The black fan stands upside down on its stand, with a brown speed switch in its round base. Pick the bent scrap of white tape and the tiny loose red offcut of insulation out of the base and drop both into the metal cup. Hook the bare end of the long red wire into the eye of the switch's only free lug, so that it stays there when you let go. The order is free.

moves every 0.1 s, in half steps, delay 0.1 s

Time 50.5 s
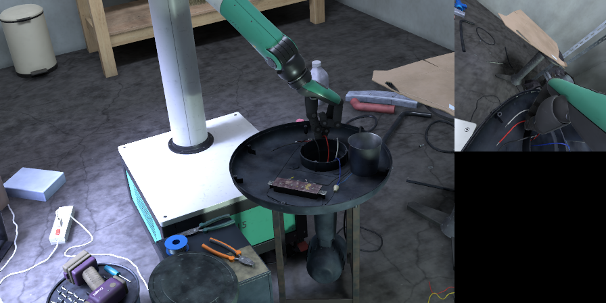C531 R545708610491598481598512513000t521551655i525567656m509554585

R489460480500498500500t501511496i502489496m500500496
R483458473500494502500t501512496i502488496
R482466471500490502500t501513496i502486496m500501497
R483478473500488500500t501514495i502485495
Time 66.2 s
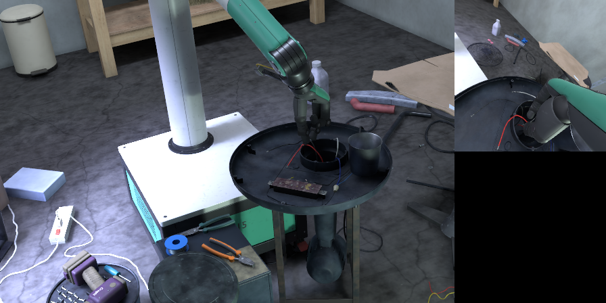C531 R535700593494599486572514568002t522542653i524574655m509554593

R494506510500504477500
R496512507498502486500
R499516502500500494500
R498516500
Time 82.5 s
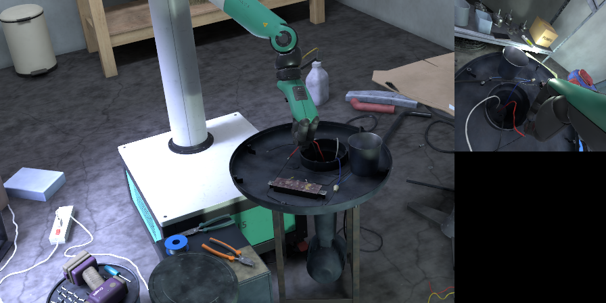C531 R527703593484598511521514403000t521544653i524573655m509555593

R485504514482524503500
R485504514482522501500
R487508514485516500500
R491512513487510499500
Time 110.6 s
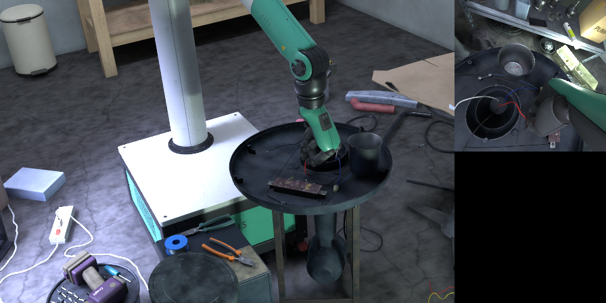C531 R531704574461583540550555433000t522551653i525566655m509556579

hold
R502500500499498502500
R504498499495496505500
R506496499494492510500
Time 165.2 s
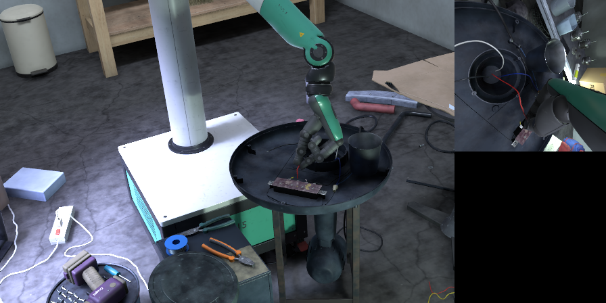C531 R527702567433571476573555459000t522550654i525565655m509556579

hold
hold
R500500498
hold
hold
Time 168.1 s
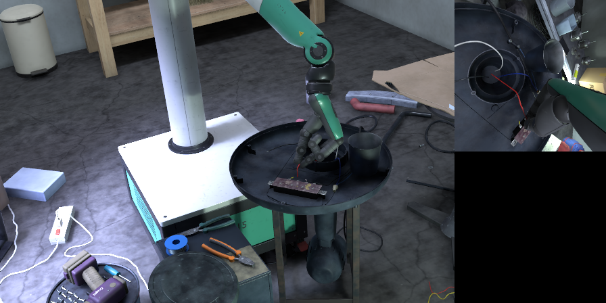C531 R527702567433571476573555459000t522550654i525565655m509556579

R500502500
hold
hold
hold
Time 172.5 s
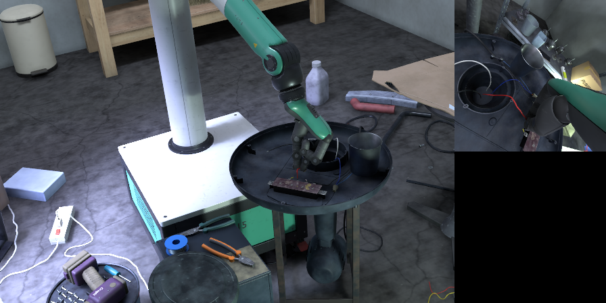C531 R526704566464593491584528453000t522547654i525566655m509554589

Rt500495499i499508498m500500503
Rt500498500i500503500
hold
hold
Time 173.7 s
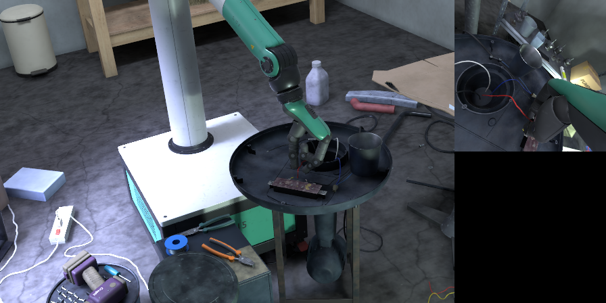C531 R526704565469595492585524452001t521543653i524574655m509554593

R496498493501504489500
R496498491499504490500
R494498493501504489500
R494500493501502487500
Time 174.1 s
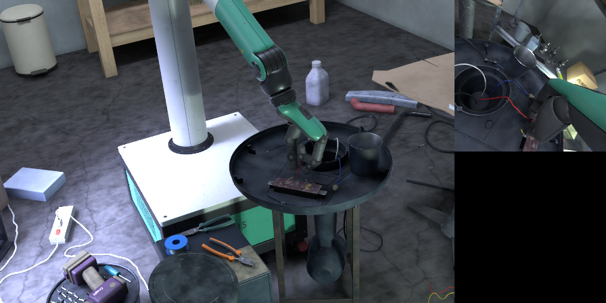C531 R525704563476597494585517450001t521543653i524574655m509554593

R496500493501502487500
R494502493501504489500
R496502493501504489500
R496502493501502489500
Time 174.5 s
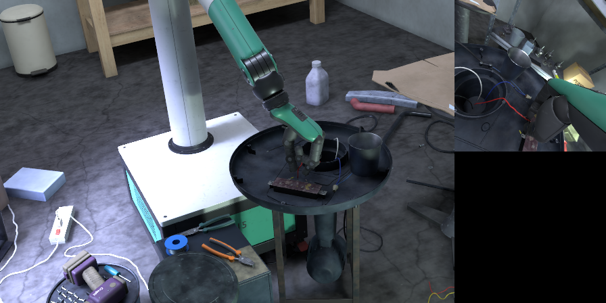C531 R525704562485599495585510448001t521543653i524574655m509554593

R496502493501502489500
R494502493499504490500
R496502493500502494500
R499502494
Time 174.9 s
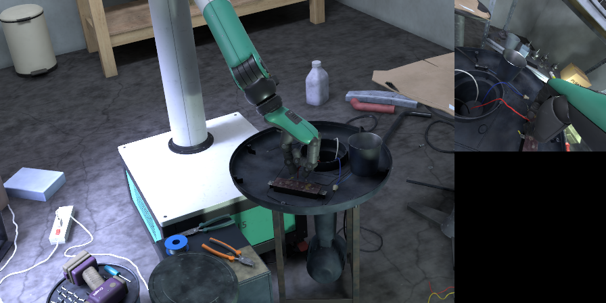C531 R524705561493600496584504446001t521543653i524574655m509554593

R500500494500500500500
hold
hold
hold
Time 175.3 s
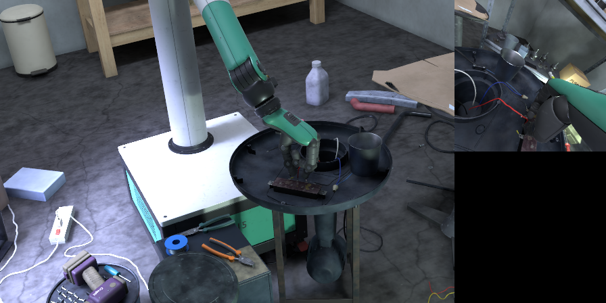C531 R524705560493600496584504446001t521543653i524574655m509554593

R499502504
hold
R497500505
R499500504
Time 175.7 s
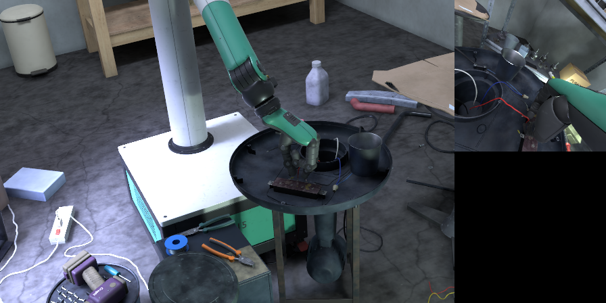C531 R524705560493600496584504446001t521543653i524574655m509554593

R499500504
hold
R500500500
hold
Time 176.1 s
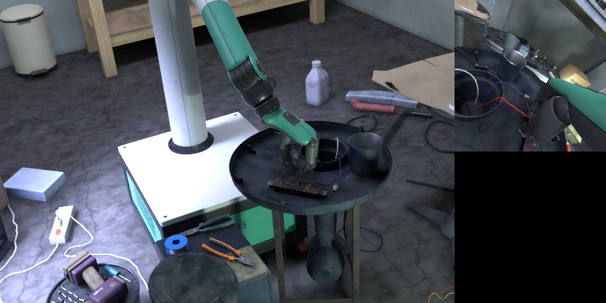C531 R523705561493600496584504446001t521543653i524574655m509554593

Rt500503500i500496500
Rt500506500i500494500
Ri501493500
Rt500505500i501494500
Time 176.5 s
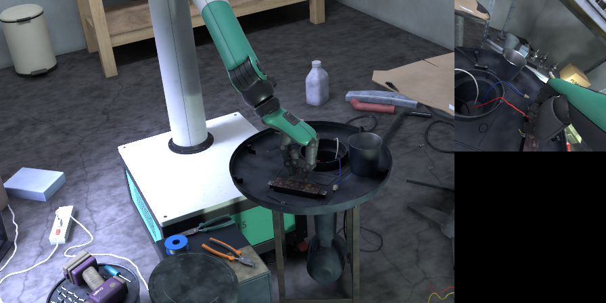C531 R524705561493600496584504446000t521546653i524570656m509554593

Rt500501500
Rt501506498i501492497m500500499
Rt501512496i502487496m500499496
Rt501516495i502486495
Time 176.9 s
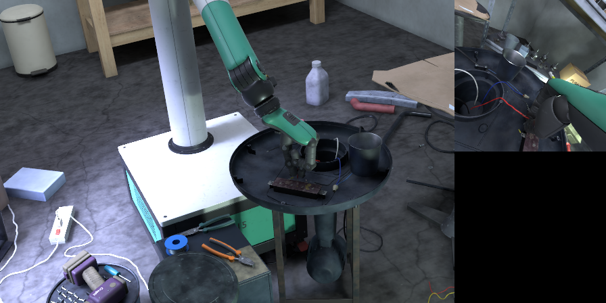C531 R524705561493600496584504446000t521546654i525565655m509554592

Rm500500496
Rm500500496
Rm500500496
Rm500500496
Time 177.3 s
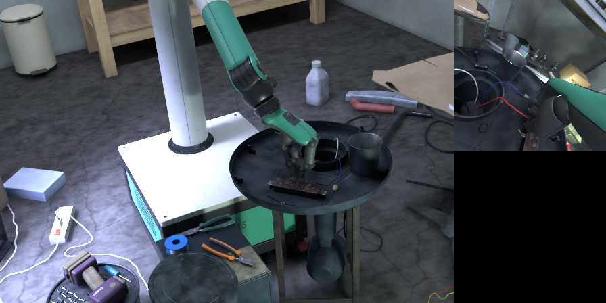C531 R524705561493600496584504446000t520548653i525565655m509554587

R499500496
R499500494m500500496
hold
R498500499m500500497
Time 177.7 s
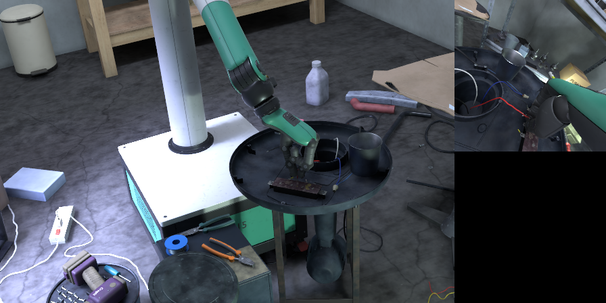C531 R523705560494600496584504446000t520548653i525565655m509554582

Rm500501498
R500500498
hold
Rm500501499
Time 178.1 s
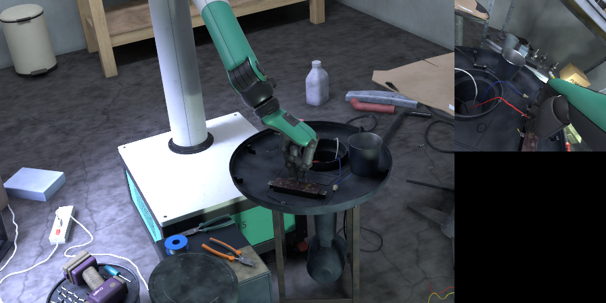C531 R523705560494600496584504446000t520548653i525565655m509555580

R500500500500500498500
R499500502499500494500
R497500503498500492500
R497500503496500493500
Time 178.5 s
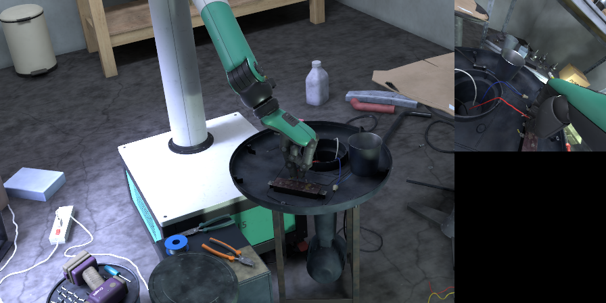C531 R523705560496600496584501446000t520548653i525565655m509556579

R498500500497500495500
R500500500499500496500
hold
hold
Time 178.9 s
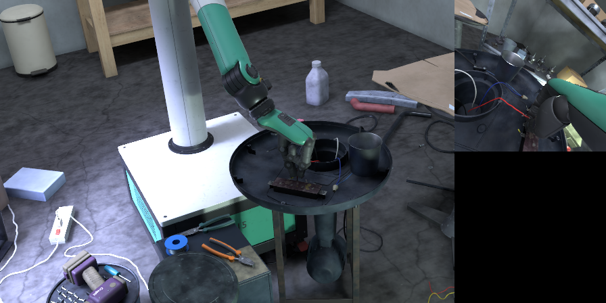C531 R523705560500600494584497446000t520548653i525565655m509556579

R500502500
R500504500
hold
hold
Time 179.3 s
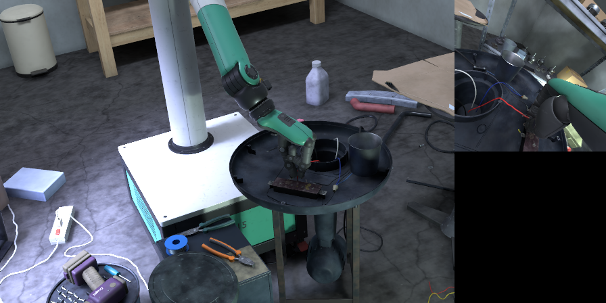C531 R523706560500600494584497446000t520548653i525565655m509556579

hold
R500498500
R500494502t502513497i502487496
R501494504t502512497i502488496
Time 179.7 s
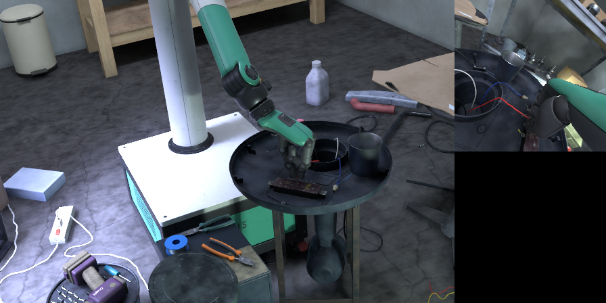C531 R523705560500600494584497446000t520548653i525565655m509556579

R501494504t502511497i502489496
hold
Rt502510497
hold
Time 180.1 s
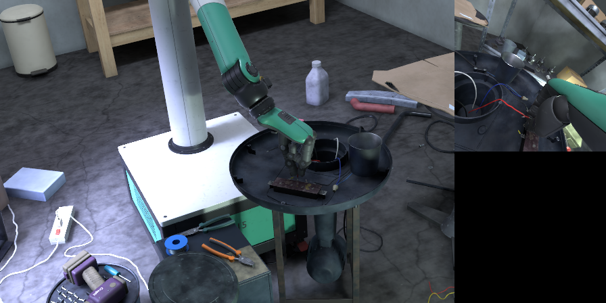C531 R523704561500600494584497446000t520549654i525566655m509556579

hold
R498500500500500498500i501489497
R499502502499500494500
R499502502498500492500t502509497
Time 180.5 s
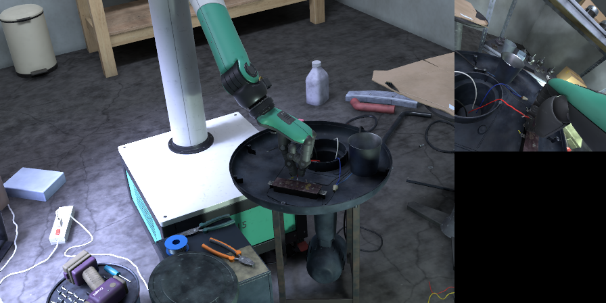C531 R523705561502600494584495446000t520549654i525566656m509556579

R498502500499500494500
R498500500499500496500
hold
hold
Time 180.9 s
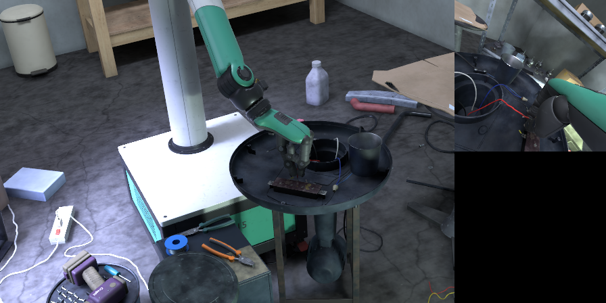C531 R523705561505600493584492446000t520548654i525566655m509556579

hold
R500500498504500499500
R500500498508500498500
R499500496508500498500
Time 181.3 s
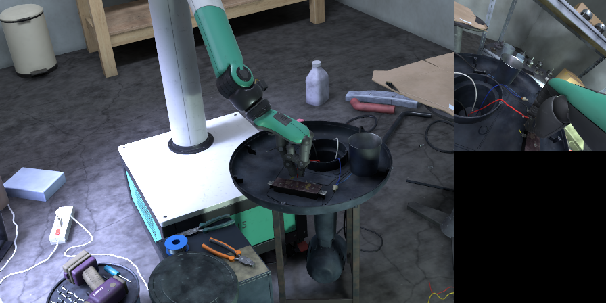C531 R523705561506600496584492446000t520548654i525566655m509556579

R499500496508500498500
R499500496510500498500
R499500496510500498500
hold
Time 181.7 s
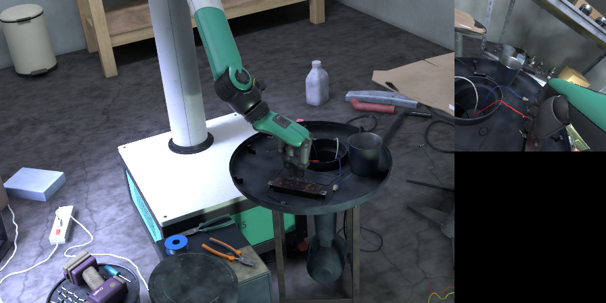C531 R523705561508600502584494446000t520548654i525566655m509556579

hold
hold
hold
R500502500
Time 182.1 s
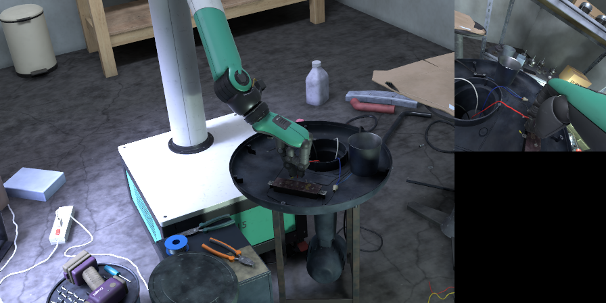C531 R523705561508600503584495446000t520548654i525566655m509556579

hold
hold
hold
R500502500
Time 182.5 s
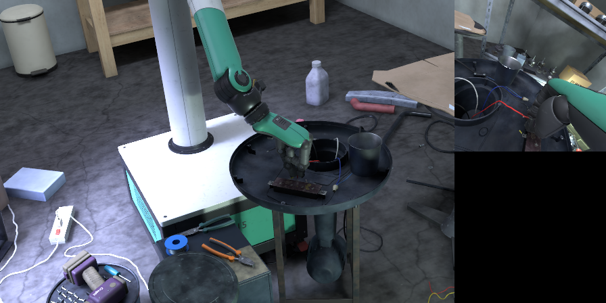C531 R523705561508600503584495446000t520548654i525566655m509556579

hold
R500502500
hold
hold
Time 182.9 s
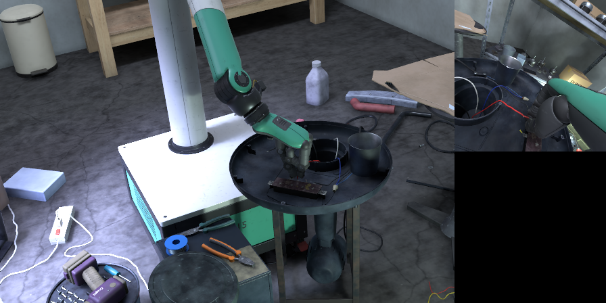C531 R523706561508600503584495446000t520548654i525566655m509556579

hold
R500502500
hold
hold
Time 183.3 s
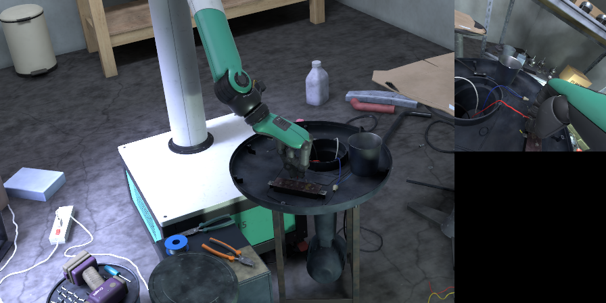C531 R523706561508600503584495446000t520549654i525566655m509556579

hold
R500502500
R500504500
hold
hold
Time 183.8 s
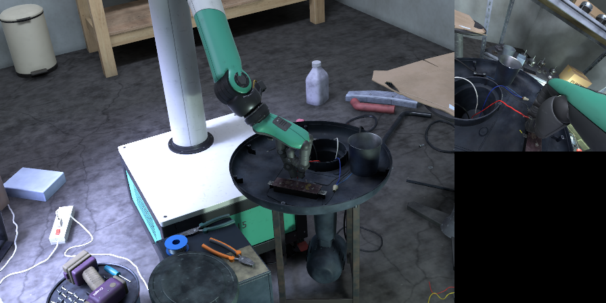C531 R523706560508600503584494446000t520549654i525566655m509556579

hold
Rt502508498i501491498m500500501
Rt502503499i501498499m500499506
Rt502496500i500506500m500499511
Rt501495500i499507500m500501509
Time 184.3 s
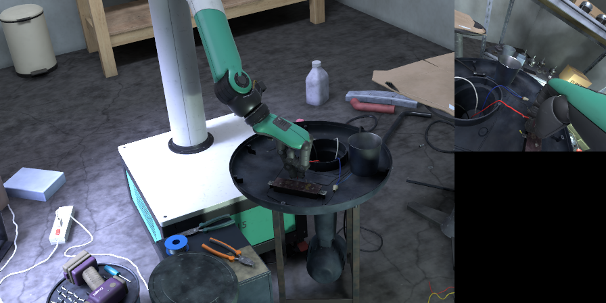C531 R523706560508600503584494446000t520547654i525565655m509555582

Rt501496499i498508499m500500507
Ri499509499m500499505
Ri499504500m500499503
hold
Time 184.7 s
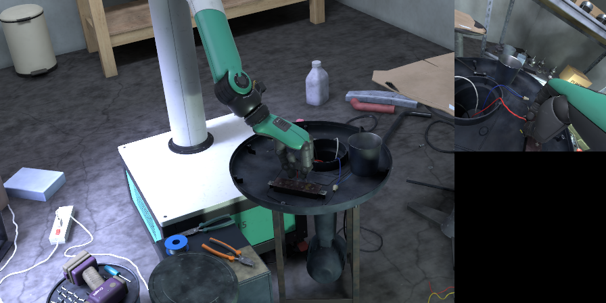C531 R523706561508600503584495446001t521543653i524574655m509554592

Ri500499500
hold
hold
hold
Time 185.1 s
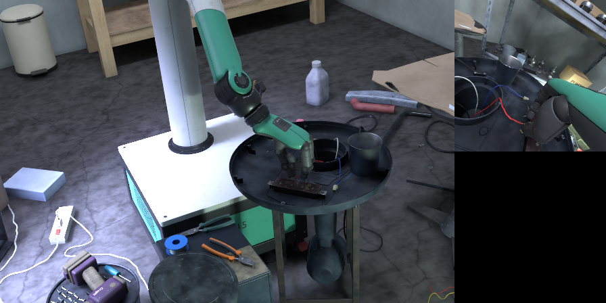C531 R523706561508600503584495446001t521542653i524574655m509554593

hold
hold
hold
hold
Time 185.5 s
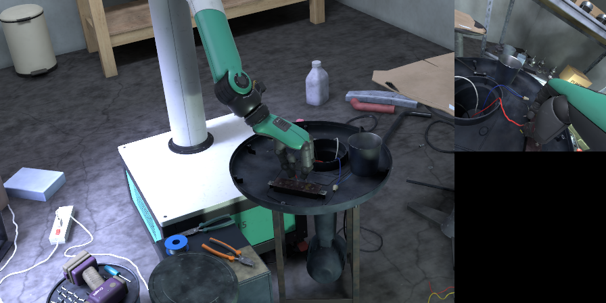C531 R523706561508600503584495446001t521542653i524574655m509554593

hold
hold
hold
hold
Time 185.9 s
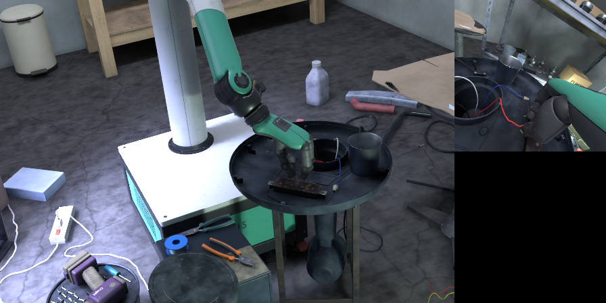C531 R523706561508600503584495446001t521542653i524574655m509554593

hold
hold
hold
hold
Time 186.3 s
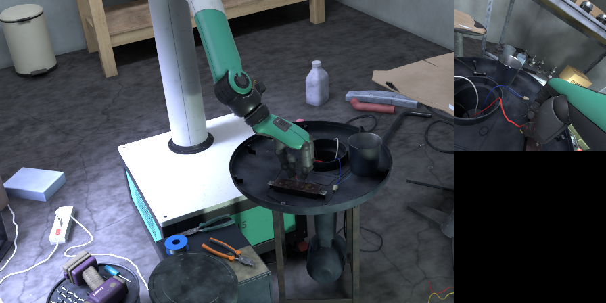C531 R523706561508600503584495446001t521542653i524574655m509554593

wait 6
R500496500
R500492500
R500486500
R500484500
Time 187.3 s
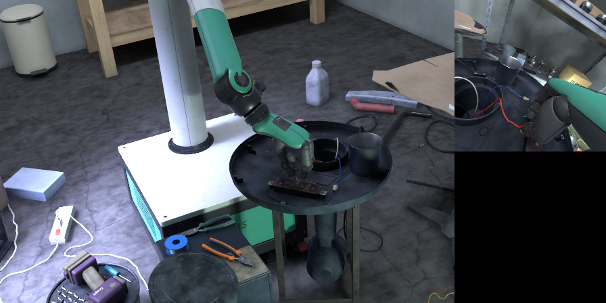C531 R523705561508600503584495446001t521542653i524574655m509554593

R501484504498498500500
R501486504494498500500
R500492506492496500500
R498496509490494501500
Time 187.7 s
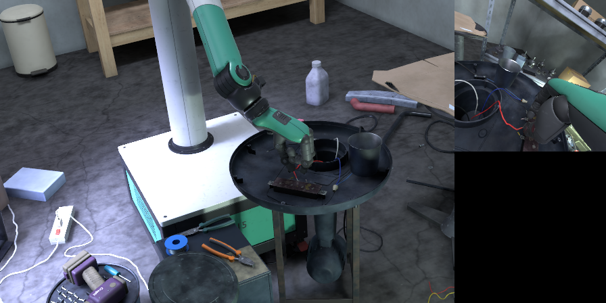C531 R523702561508600500585493447001t521542653i524574655m509554593

R500500506490494501500
R500502508490496502500
R500500508490496502500
R498500509490494501500
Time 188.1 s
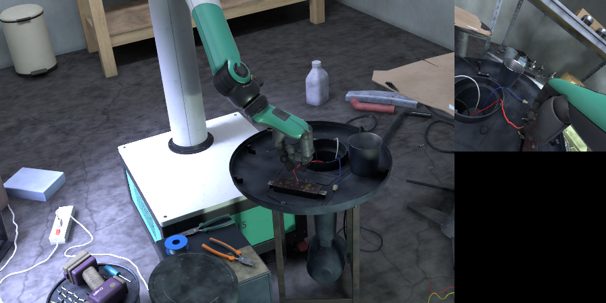C531 R523702563507600492587491451001t521542653i524574655m509554593

R498502509490494502500
R500502508490494502500
R500500508490494502500
R500500508490494502500
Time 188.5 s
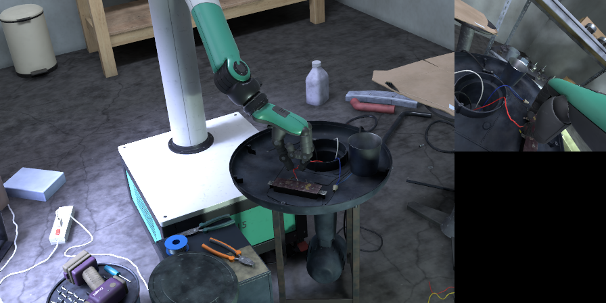C531 R523702564506599485589488456001t521542653i524574655m509554593

R500502508490494502500
R500502506488496503500
R500500508491496504500
R500500508491494504500
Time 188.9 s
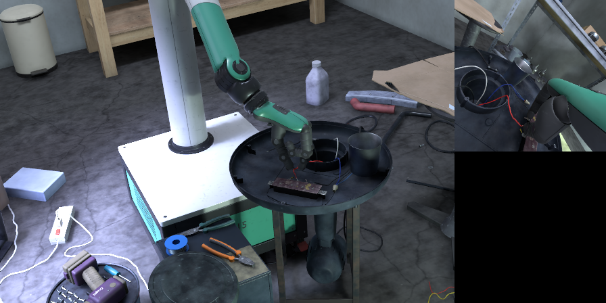C531 R522702566504597478591487460001t521542653i524574655m509554593

R500502508491494504500
R498502509491494504500
R500500508491494504500
R500502508493494504500
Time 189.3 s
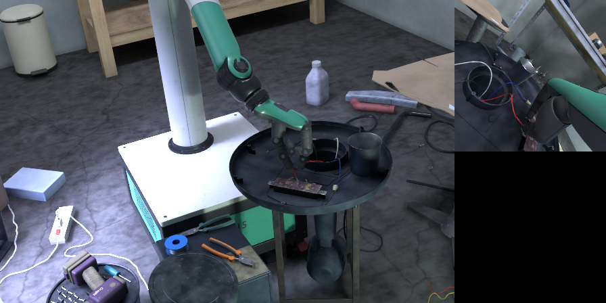C531 R522703567502596471593488466001t521542653i524574655m509554593

R500502506493494504500
R500502508491494504500
R500500508491494504500
R500500508493494504500
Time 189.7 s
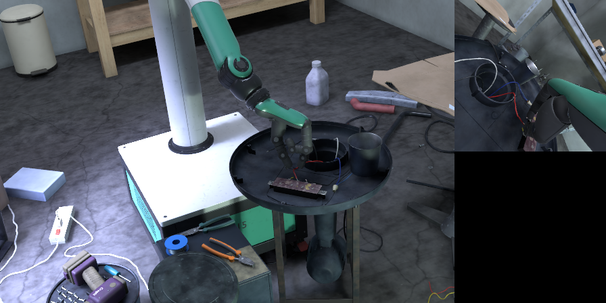C531 R522703569500594465595489471001t521542653i524574655m509554593

R500502506493494504500
R499502504495494503500
R500502502497496503500
R502504500
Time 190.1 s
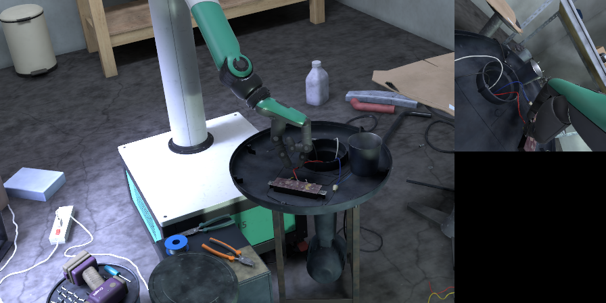C531 R522703570499592461597491475001t521542653i524574655m509554593

R500504500498500500500
R500504498498500500500
R500504500
R501504498
